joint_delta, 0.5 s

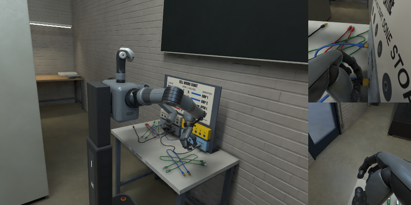R joints 97 113 -123 119 -101 95 31, 289 -490 226, 19 -48 -86, -98 -4 -20, 8, tips 17 29 108, 25 63 109, 6 44 75, -13 40 67. L joints 82 14 -115 51 -105 74 11, 620 101 46, 59 3 -81, 34 -91 21, 0, tips 12 -36 108, 25 -55 111, 6 -45 64, -14 -43 56. Torso joints 746. Base. Camera -542 -1181 807, 58 77 -27, 81 -59 6

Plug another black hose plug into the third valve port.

R499497500494502499497501t500499500i500500500m500500499r500500500 L495483505461500498481501t509481488i498521484m500500499r500500501 B500500501
